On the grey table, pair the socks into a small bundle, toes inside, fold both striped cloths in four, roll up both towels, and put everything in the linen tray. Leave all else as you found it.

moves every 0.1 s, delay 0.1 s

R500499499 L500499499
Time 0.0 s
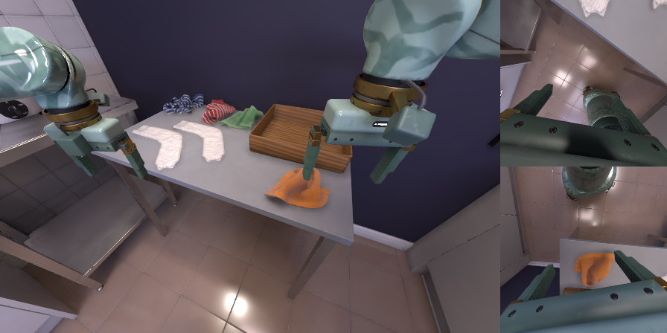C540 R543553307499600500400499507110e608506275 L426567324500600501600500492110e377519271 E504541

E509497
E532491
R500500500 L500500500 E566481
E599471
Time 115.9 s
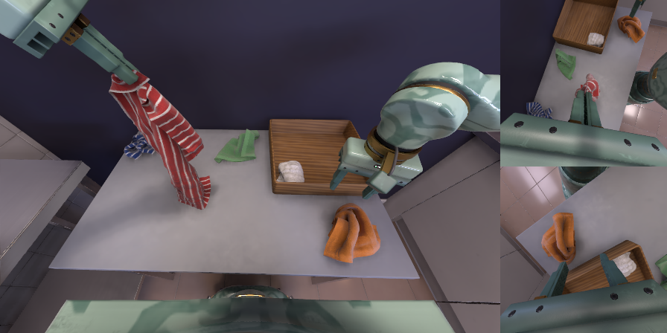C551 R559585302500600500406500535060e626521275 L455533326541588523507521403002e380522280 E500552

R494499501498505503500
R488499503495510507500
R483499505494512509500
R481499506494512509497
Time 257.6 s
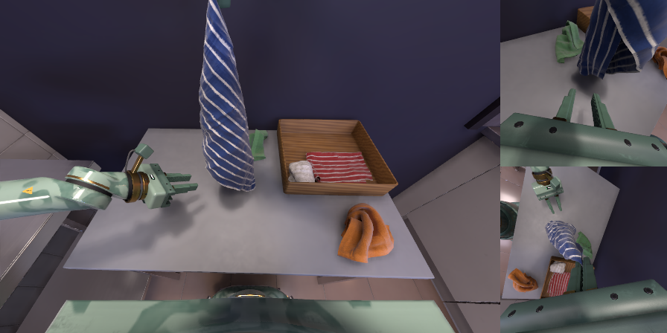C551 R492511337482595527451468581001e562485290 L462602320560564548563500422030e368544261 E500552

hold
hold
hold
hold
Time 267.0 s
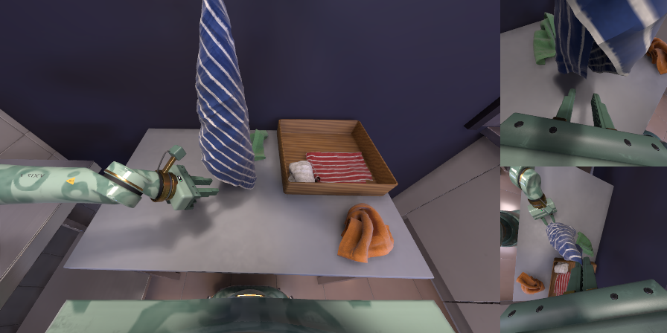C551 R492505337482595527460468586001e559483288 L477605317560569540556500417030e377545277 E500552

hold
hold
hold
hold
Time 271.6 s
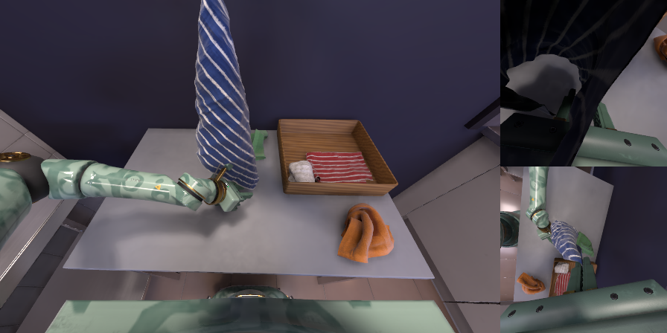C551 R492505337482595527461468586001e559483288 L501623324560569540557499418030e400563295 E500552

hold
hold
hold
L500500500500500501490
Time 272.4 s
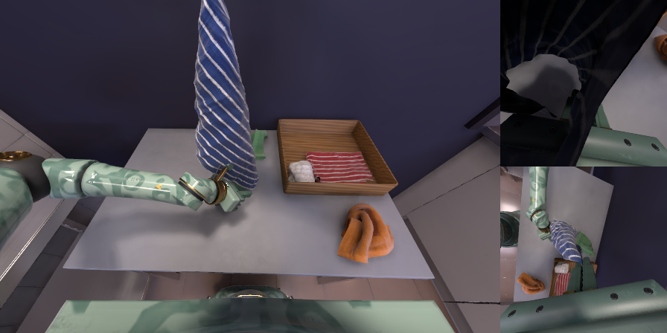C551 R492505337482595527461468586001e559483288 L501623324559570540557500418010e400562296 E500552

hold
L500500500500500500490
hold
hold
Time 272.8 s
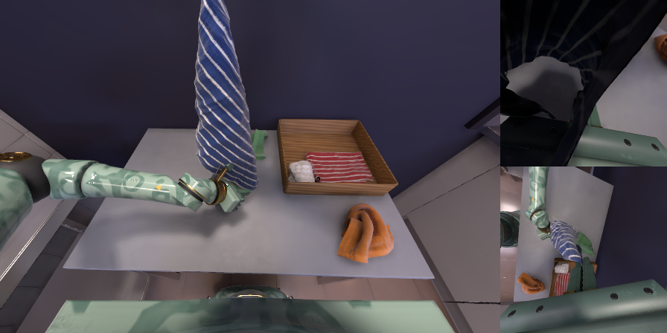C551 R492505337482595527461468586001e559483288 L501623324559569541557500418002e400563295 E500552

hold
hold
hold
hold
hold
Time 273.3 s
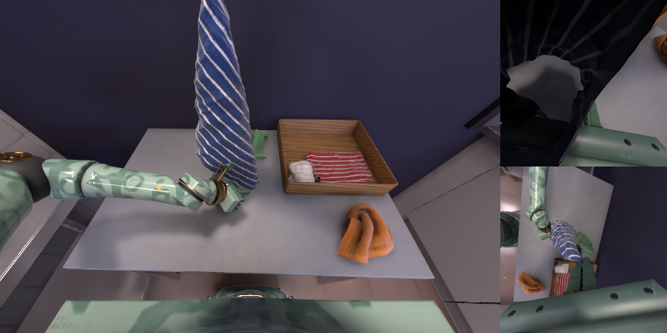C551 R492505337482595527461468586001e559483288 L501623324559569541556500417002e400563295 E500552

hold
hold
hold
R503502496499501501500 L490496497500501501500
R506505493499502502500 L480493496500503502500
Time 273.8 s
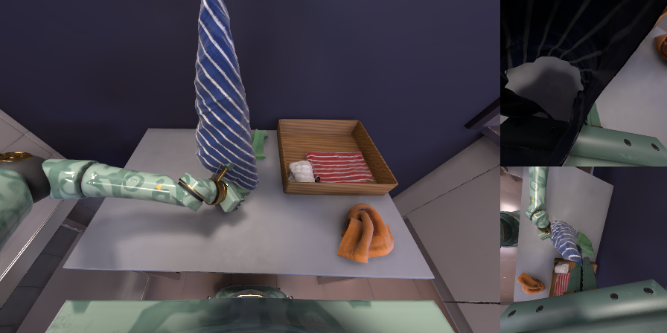C551 R492505337482595527461468586001e559483288 L501623324559569541556500417002e400563295 E500552

R508507492499502503500 L474491495500504502500
R508507492498502503500 L471491494500503502500e477479487
R509507491498502502500 L468490494501503502500e475478484
R510508490498503502500 L467490494501503502500e475477482
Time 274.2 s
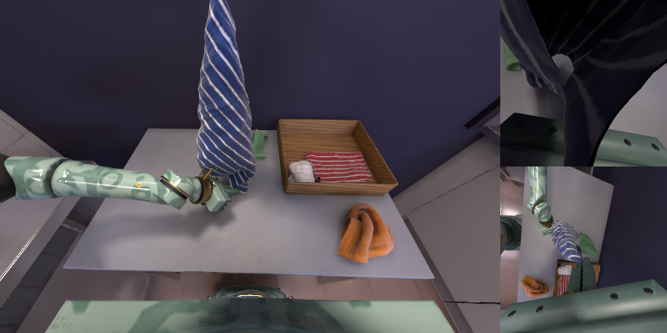C551 R495508334479594526465468588001e566484289 L491620322559571539553502415002e391556291 E500552

R511509490498503503500 L465489493500503502500e475477478
R511508490498502503500 L464488493500504503500e475475475
R511509489499502502500 L462488492500504503500e476475472
R511510488499503502500 L461488492501503503500e477478468
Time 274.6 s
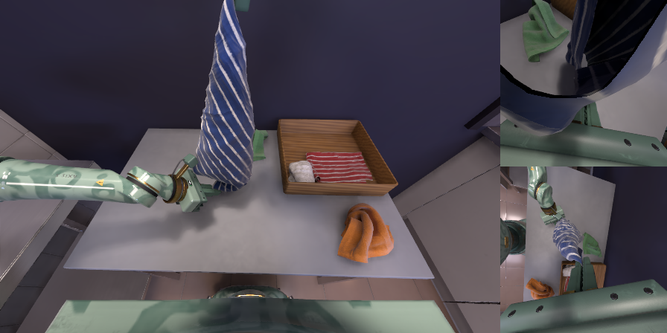C551 R499512330476594524469469590001e574486290 L476616320558572537549505413002e380546282 E500552

R511510488498503502500 L461488492501503502500e478484463
R511510488498502503500 L462488493500503502500e479491459
R511511488498502503500 L462487492500503503500e481498455
R510512488498503502500 L463487492500504503500e483502453
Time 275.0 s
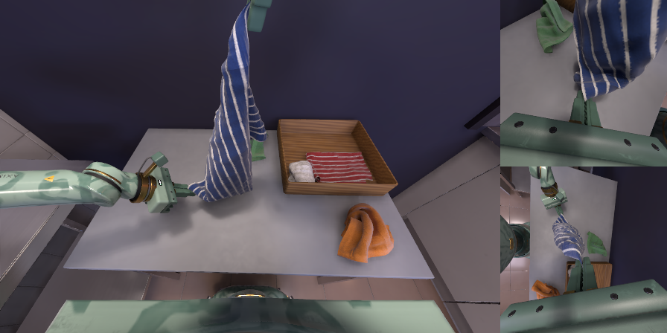C551 R504516326474594524474469592001e583489290 L460610317558574535545507411002e370539266 E500552

R509512488498503502500 L464486492501504502500
R508513488498502502500 L465486492501504502500
R507514488498502503500 L468486492500504502500
R507514488498503503500 L471486492500504503500
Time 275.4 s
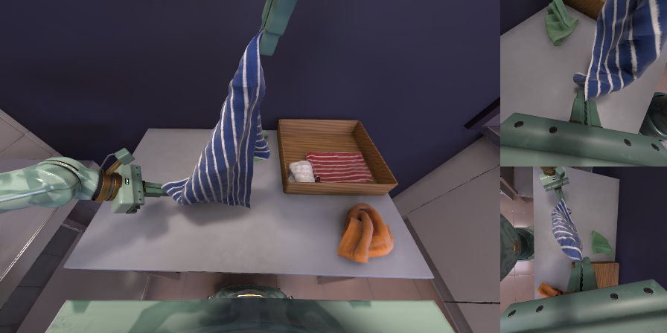C551 R508522321472593523479471593001e590493291 L444605314557575533540510409002e365540247 E500552

R506516487497503502500 L472486492500504503500
R504518487497503502500 L472485492500505503500
R504522486496503502500 L473484491500505504500
R504526486496503503500 L473482491500505504500
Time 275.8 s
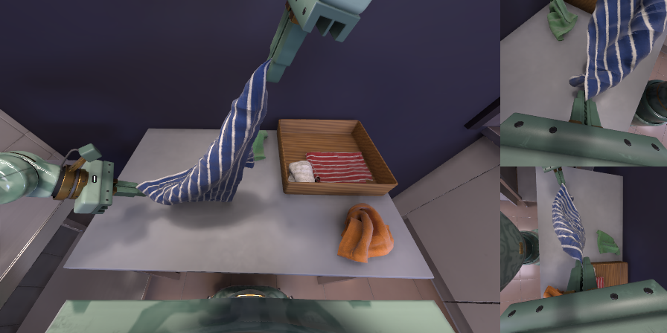C551 R510529316469593521484473595001e595497291 L432599310556577530534512407002e363542233 E500552

R504529484496503503500 L474481491500505504500
R504530484496503503500 L474481490499505503500
R504532484495503502500 L474480490499505504500
R503533484495503502500 L475480490500506504500e502504487
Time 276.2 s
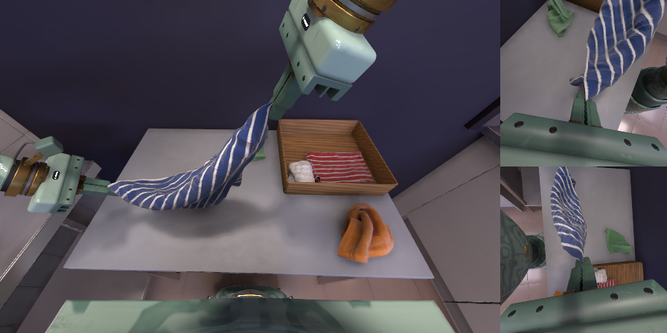C551 R511541310466592517489478597001e601505293 L421591306554580527527514405002e364543224 E500552

R503533484496503503500 L476480490500506504500e502505490
R503533484496503503500 L476481490499505503500
R503532484496504502500 L478481491499505503500
R503531486496504502500 L479482492499505504500
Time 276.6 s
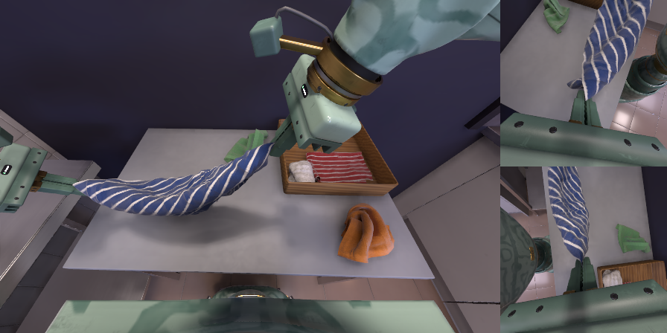C551 R513555303463592513494484599001e605513294 L411582302552582523519515403002e365545219 E500552

R503528487496503503500 L480483492500505504500
R503526487496503503500 L482485493500505504500
R502522488496503502500 L485487493500505504500
R501518491496503502500 L487489495499505503500
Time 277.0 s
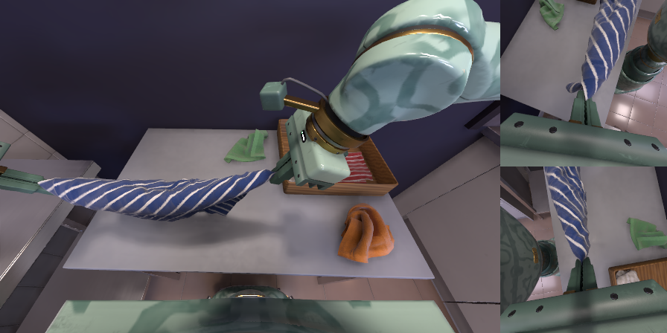C551 R514567297460591510500489599001e608521295 L402575298549585519511516402002e365544218 E500552

R501510495 L492493497
L498497499500501501500
hold
R500500499
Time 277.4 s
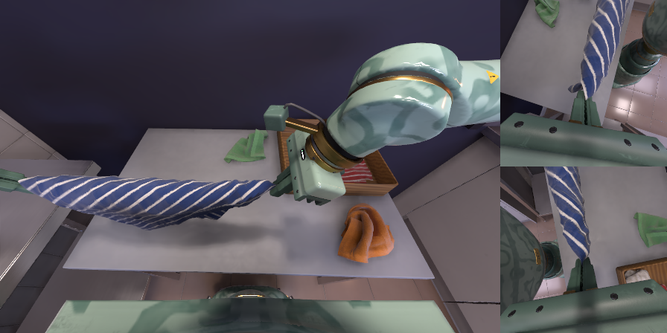C551 R514572295459591508503493600001e609525295 L399572297547587516506515401002e365543218 E500552

hold
R500500500 L500500500
hold
hold
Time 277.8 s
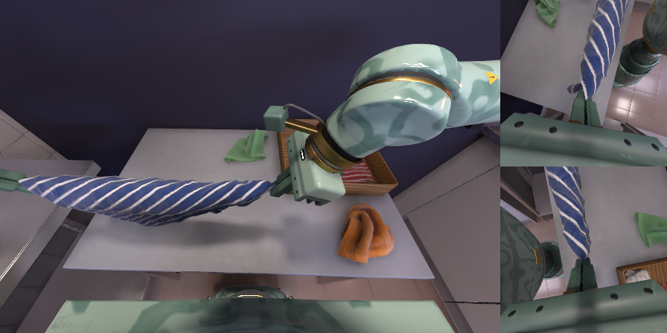C551 R514573295459591508503493600001e609525295 L399572297547587517506516401002e365543218 E500552

hold
hold
hold
hold
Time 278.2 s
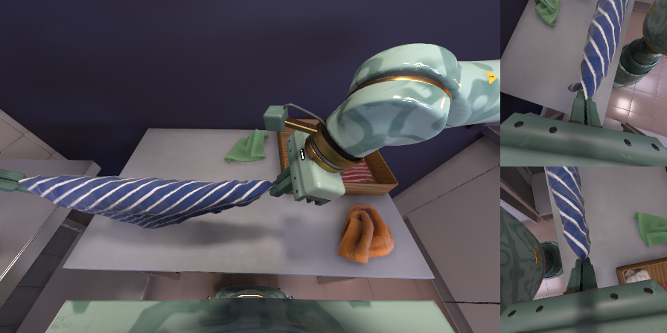C551 R514572295459591508503493600001e609525295 L399572297547587517506516401002e365543218 E500552

hold
hold
hold
hold
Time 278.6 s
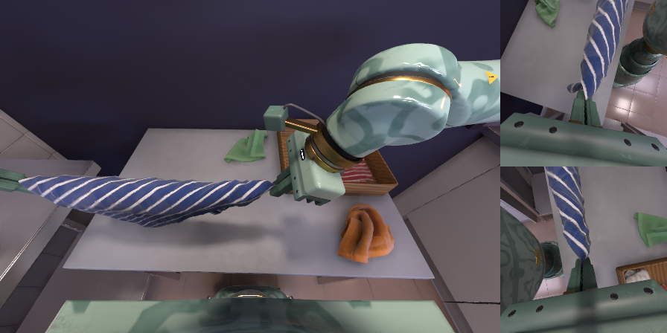C551 R514572295459591508503493600001e609525295 L399572297547587517506516401002e365543218 E500552

hold
hold
hold
hold
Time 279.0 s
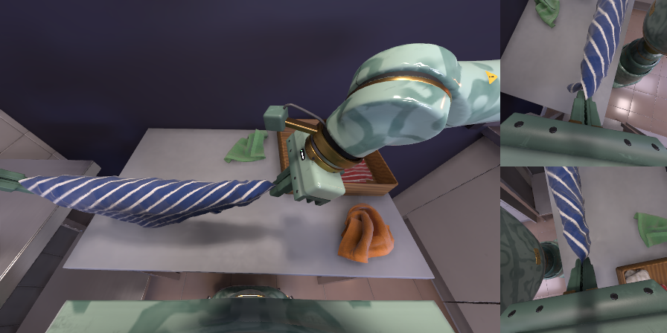C551 R514572295459591508503493600001e609525295 L399572297547587517506516401002e365543218 E500552

hold
hold
hold
hold
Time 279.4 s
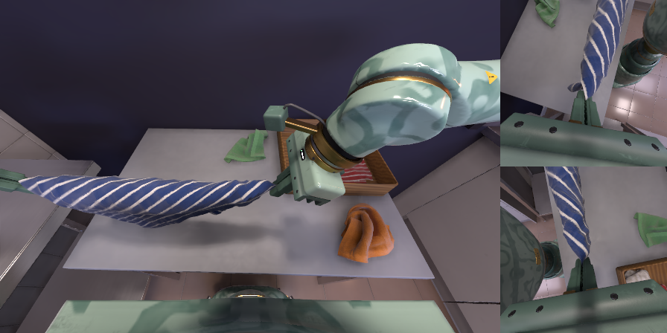C551 R514572295459591508503493600001e609525295 L399572297547587517506516401002e365543218 E500552

hold
hold
hold
hold
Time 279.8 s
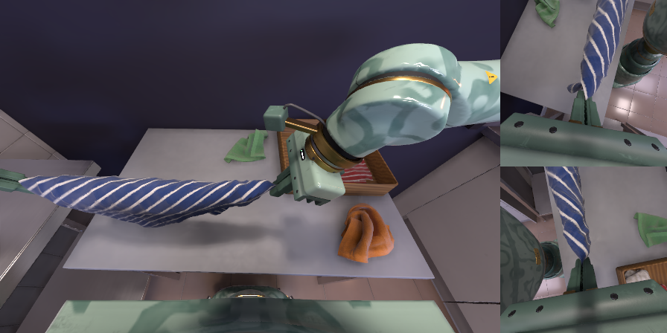C551 R514572295459591508503493600001e609525295 L399572297547587517506516401002e365543218 E500552

hold
hold
R500505500 L500505500
R500510500 L500510500
R501514501 L500514501
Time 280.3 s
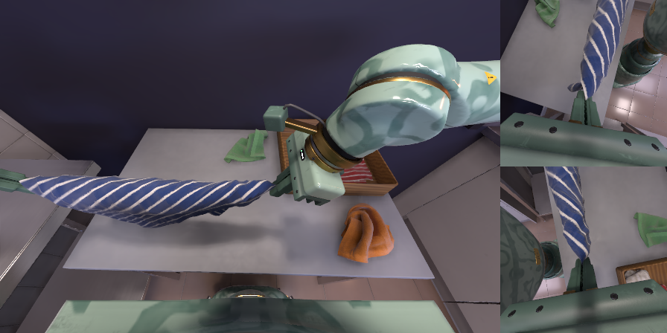C551 R514573295459591508503493600001e609526295 L399573297547587517506516401002e365543218 E500552

R501515502e501505500 L500516501e500505500
R500517502e502509501 L500517501
R500517502 L500516502
R500517503 L500517504500500501500
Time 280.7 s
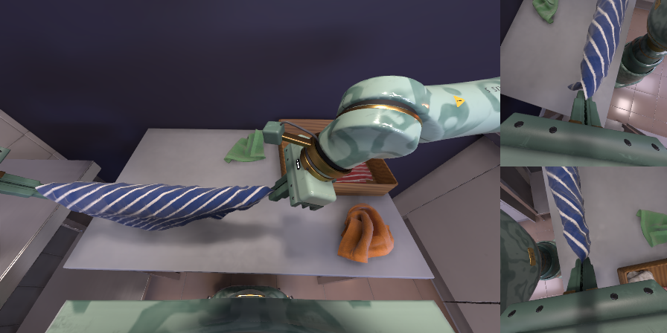C551 R514580296459591508503493600001e609529295 L399580298547587517506516401002e365545218 E500552

R500517506500501499500 L500518506500500502500
R500518510500501498500 L500518509500500502500
R500519513500500497500 L500519512500500502500
R501520515500500497500 L500520516501500502500
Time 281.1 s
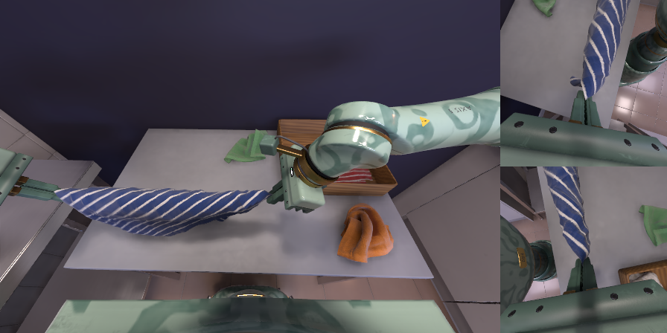C551 R514588299460591508503493600001e608534297 L399588301546587516506515401002e365544220 E500552

R501520518 L500520519501500502500
R500520521501500498500 L500520521501500503500
R500521523501500498500 L501521522
R500521525500501498500 L500521524500499502500
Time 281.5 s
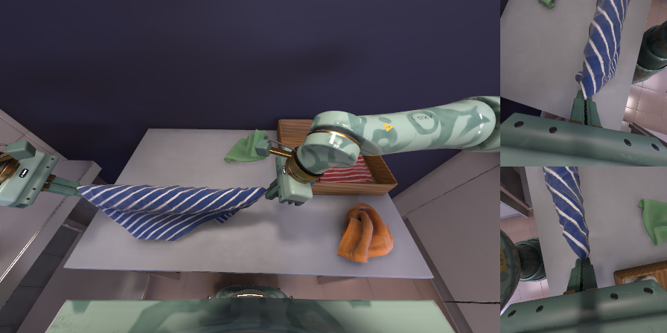C551 R514597307464593508503493600001e606538298 L399597309543589517505516401002e364542228 E500552

R500521525500501498500 L500521525500499502500
R500520526501500498500 L500521526501500503500
R500521527501500497500 L500521527
R500520528 L500520527501499502500
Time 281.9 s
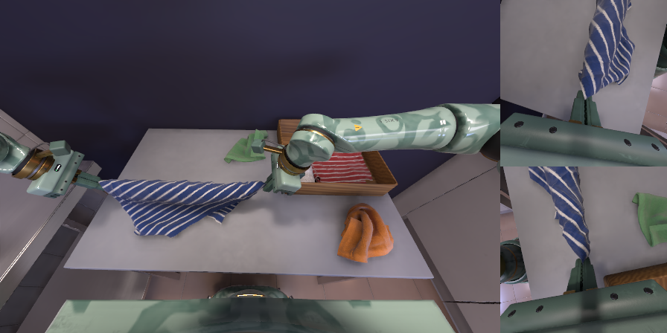C551 R514606318467594508503492600001e603542300 L399606319541590517505516401002e364540241 E500552

R499520528500501498500 L500520527501499503500
R500519526501501498500 L501519527
R500518525501500498500 L501518526500500502500e509498533
R500517525501500498500 L500517525500500502500
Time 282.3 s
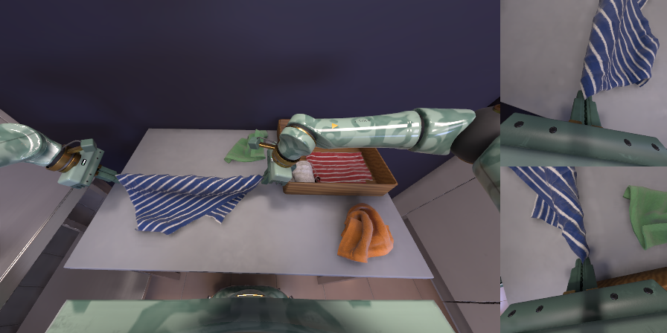C551 R514615329470595508503492600001e597545303 L400615331538591518505517402002e366539255 E500552

R500516524500500498500 L500515524501500503500
R500515521500501497500 L500515521
R500514519 L500514519501499502500
R500512517501500498500 L500512516500499502500
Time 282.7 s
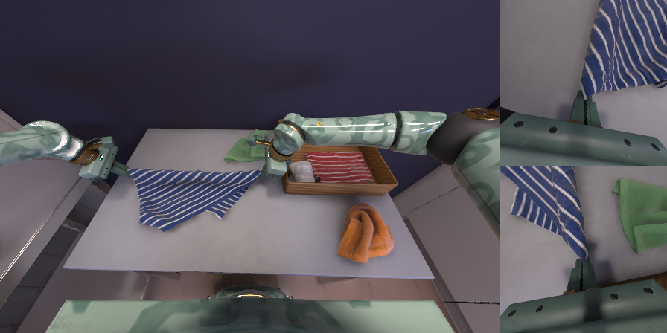C551 R514622339473596508503492600001e591549305 L400622341535592518505517402002e371540267 E500552

R500510514501500498500 L501510513500500502500
R500506507 L501505508501500502500
L500501502501500501500
hold
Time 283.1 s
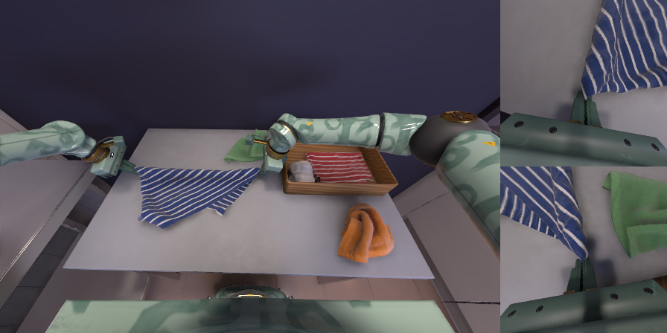C551 R514626345476597509503492600001e587551306 L400626347533593518505517402002e374542273 E500552

L500499499
L500500500
L500500500500500500511
hold
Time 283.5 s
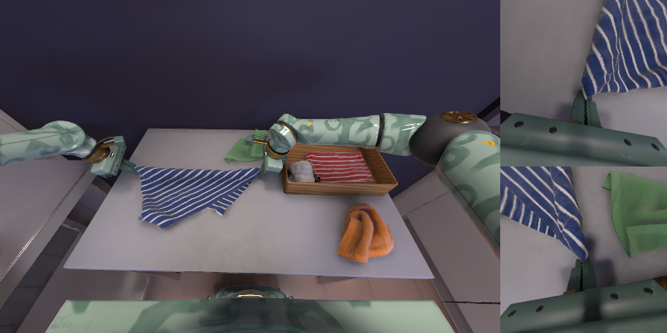C551 R514626345476597509503491600001e587551306 L400626347533593518505518402002e374542273 E500552

hold
hold
L500499499500500500513
hold
